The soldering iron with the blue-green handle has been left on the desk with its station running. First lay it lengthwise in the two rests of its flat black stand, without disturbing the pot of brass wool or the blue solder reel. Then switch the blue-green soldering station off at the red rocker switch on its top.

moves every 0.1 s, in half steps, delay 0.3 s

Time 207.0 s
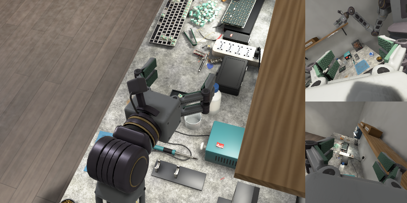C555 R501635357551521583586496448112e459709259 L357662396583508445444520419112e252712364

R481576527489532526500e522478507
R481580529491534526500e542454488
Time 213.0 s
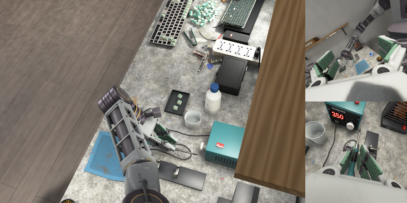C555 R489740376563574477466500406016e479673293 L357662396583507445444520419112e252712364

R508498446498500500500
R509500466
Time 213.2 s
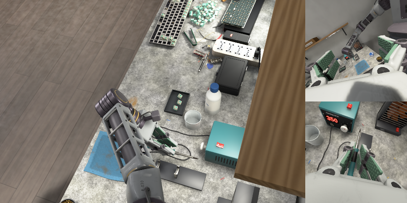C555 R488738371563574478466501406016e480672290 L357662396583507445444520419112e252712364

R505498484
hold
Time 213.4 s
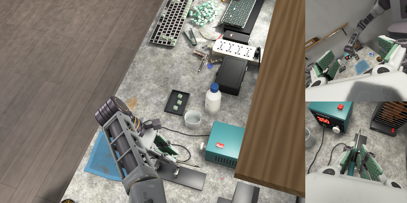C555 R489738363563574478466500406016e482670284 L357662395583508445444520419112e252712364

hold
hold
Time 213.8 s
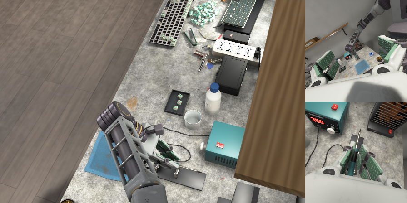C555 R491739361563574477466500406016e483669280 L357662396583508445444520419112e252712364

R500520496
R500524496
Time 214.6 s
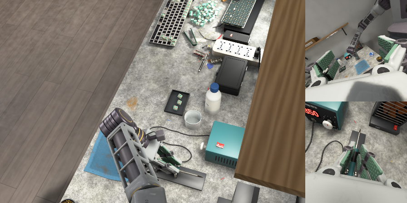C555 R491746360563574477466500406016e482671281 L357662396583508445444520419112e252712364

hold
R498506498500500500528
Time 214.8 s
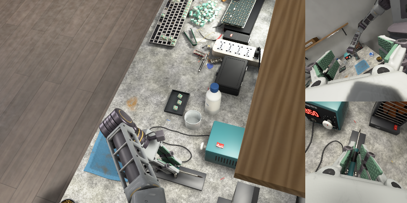C555 R491746360563574478466500406016e482671280 L356662395583508445444520419112e252712364

hold
R500502498
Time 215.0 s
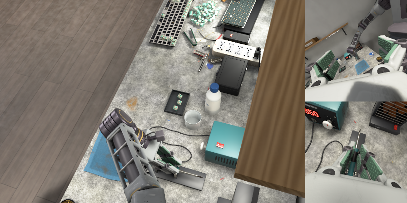C555 R491746360563574478466500406016e482671280 L357662396583507445444520419112e252712364

hold
hold
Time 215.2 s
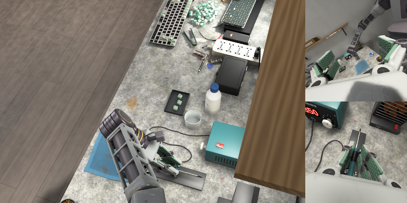C555 R491747360563574478467500406028e482672281 L357662396583508445444520419112e252712364

hold
hold
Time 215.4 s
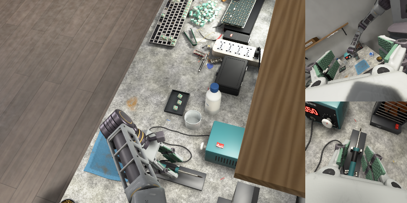C555 R491748360563574478466500406044e482672281 L357662396583508445444520419112e252712364

hold
R500480500
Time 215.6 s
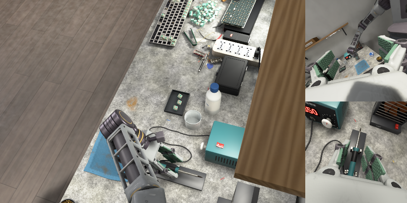C555 R491748360563574478466500406044e482672281 L357662396583508445444520419112e252712364

R500460500
R506434500
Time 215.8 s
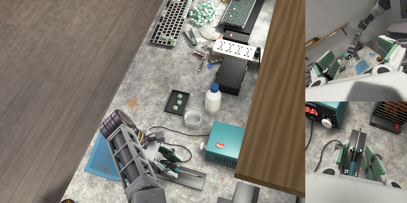C555 R491748360563574478466500406044e482672281 L357662396583508445444520419112e252712364

R516414505500498500503
R535414515500494500500e508468498
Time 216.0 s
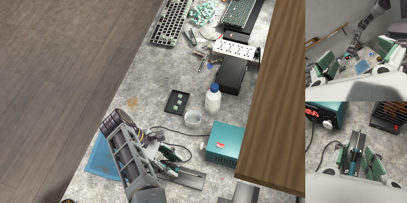C555 R491744360563574478466500406044e482670280 L357662396583508445444520419112e252712364

R555426526500490500500e508466502
R575444533500486498500e504480508
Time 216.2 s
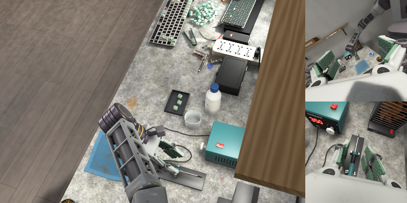C555 R493735361563574478467501406046e484667278 L357662396583508445444520419112e252712364

R587464537498484498500e502490508
R591476539500484498500
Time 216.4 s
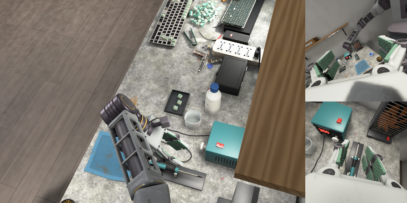C555 R497728363564574480470500405047e484665278 L357662395583508445444520419112e252712364

R587482539500484498500
R565486530500486498500
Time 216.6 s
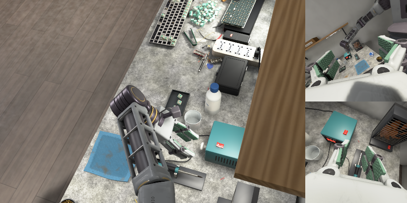C555 R506724367565574483475500403047e485662278 L357662396583508445444520419112e252712364

R539492517
R516496507502496498500
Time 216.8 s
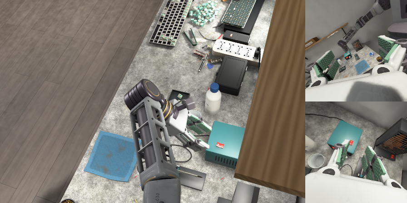C555 R516722372566574486480500402047e485661279 L357662396583508445444520419112e252712364

R502496502
hold
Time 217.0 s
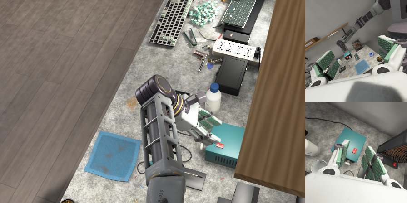C555 R523721375567574489485499401047e485661281 L357662396583508445444520419112e252712364

hold
hold
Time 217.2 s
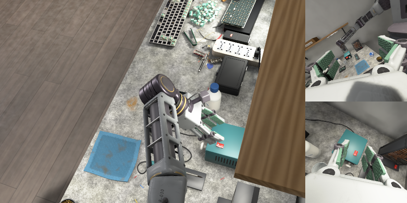C555 R524721375567573490485500401047e485661281 L357662396583508445444520419112e252712364

hold
hold
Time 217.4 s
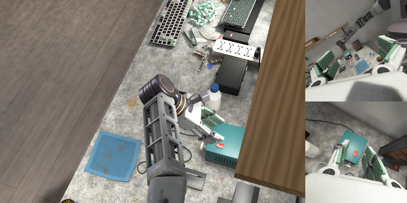C555 R524721375567573490485500401047e485661281 L357662396583508445444520419112e252712364

R496496498
hold
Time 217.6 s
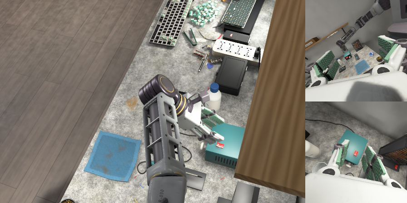C555 R524721375567573490485500401047e485661281 L357662396583508445444520419112e252712364

hold
R500500498500500500479
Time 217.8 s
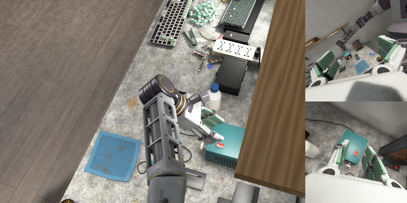C555 R524721375567573490485500401047e485661281 L357662396583508445444520419112e252712364

R504504496500500500460
R510510492
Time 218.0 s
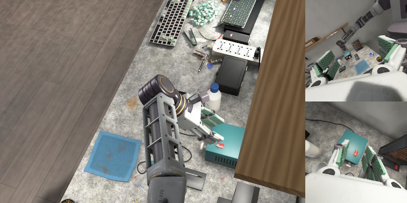C555 R524721375567573490485500401047e485661280 L357662396583508445444520419112e252712364

R516516491500500498464
R516522489
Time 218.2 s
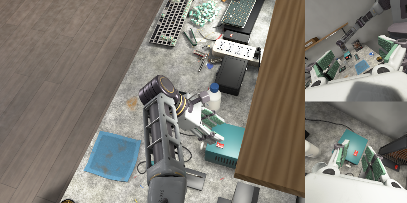C555 R524722375567573490486500401036e485661280 L357662396583508445444520419112e252712364

R514524491
R508524494
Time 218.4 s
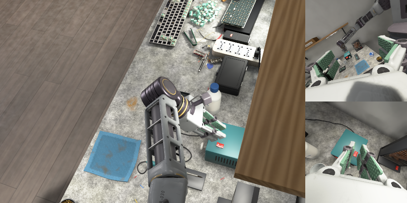C555 R527724374568573490485500401000e485662280 L357662396583508445444520419112e252712364

R504526496
R500522498
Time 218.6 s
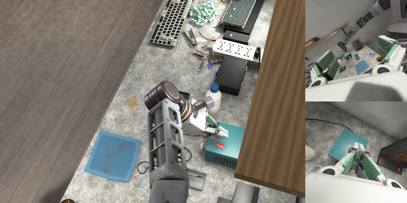C555 R528727373568573490485500401000e485662280 L357662396583508445444520419112e252712364

R498518500
R498510500
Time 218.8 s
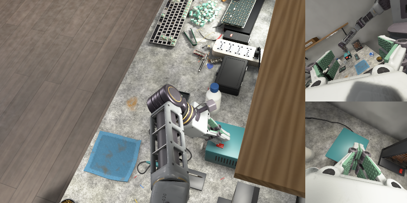C555 R529730373568573490485500401000e484664280 L357662396583508445444520419112e252712364

R498506498
hold
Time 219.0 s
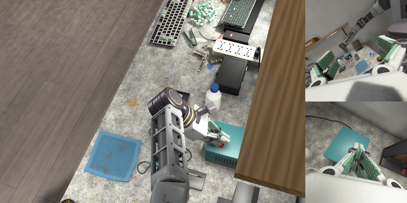C555 R529732373568573490486500401000e484664280 L357662396583508445444520419112e252712364

hold
R496490498500500502510
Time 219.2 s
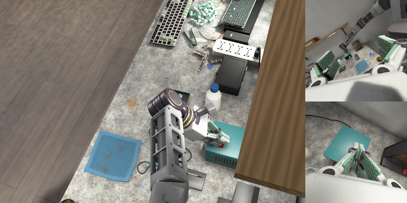C555 R529733373568573490486500401000e484665281 L357662395583508445444520419112e252712364

R494476498500500502517
R488454498500500500500
R478444499500500498526
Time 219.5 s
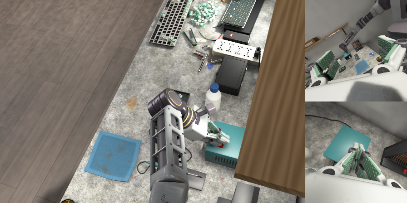C555 R529733373568573490486500401000e484664280 L357662396583508445444520419112e252712364

R468450501
R462464501500500500531
